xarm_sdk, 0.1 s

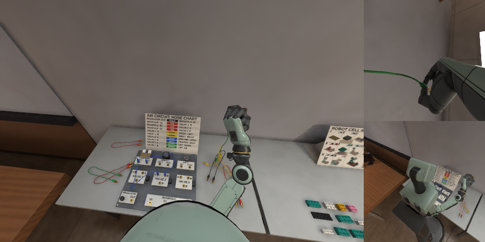R 557 -240 543, 79 -55 29, 30 74 60, 0, tips 21 42 128, 24 67 131, 8 54 76, -13 52 67. Base. Head 3 44. Camera 112 4 889, 72 4 -70, 5 -100 0
arm.set_servo_cartesian([557.2, -239.7, 542.6, 64.4, 48.5, 35.4])
arm.set_gripper_position(0)
arm.move_thumb(21.3, 41.8, 128.1)
arm.move_index(24.5, 67.5, 130.8)
arm.move_middle(7.9, 53.9, 76.1)
arm.move_ring(-13.4, 52.2, 67.4)
base.move(0.0, 0.0, 0.0)
head.move(3.0, 44.1)

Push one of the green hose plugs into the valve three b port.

arm.set_servo_cartesian([553.6, -233.8, 575.5, 60.3, 46.7, 32.3])
arm.move_thumb(25.1, 60.5, 118.0)
arm.move_index(28.6, 49.7, 119.9)
arm.move_middle(7.9, 53.9, 76.0)
arm.move_ring(-13.4, 52.3, 67.5)
